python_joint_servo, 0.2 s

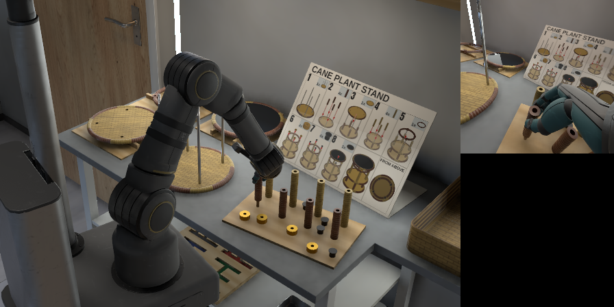R joints -15 25 -9 124 105 32 -91, 468 163 102, -11 49 -86, 97 23 0, 14, tips 12 24 105, 18 51 106, 3 52 105. Torso joints 583. Base. Camera -338 -874 1005, 48 70 -53, 83 -56 1
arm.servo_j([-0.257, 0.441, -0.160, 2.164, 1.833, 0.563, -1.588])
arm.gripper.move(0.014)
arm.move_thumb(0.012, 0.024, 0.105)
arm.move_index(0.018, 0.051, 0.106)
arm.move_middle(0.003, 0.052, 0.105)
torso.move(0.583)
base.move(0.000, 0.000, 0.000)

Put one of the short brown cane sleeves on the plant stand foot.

arm.servo_j([-0.317, 0.295, -0.132, 2.162, 1.649, 0.457, -1.309])
arm.gripper.move(0.000)
arm.move_thumb(0.013, 0.029, 0.104)
arm.move_index(0.018, 0.048, 0.105)
arm.move_middle(0.003, 0.051, 0.105)
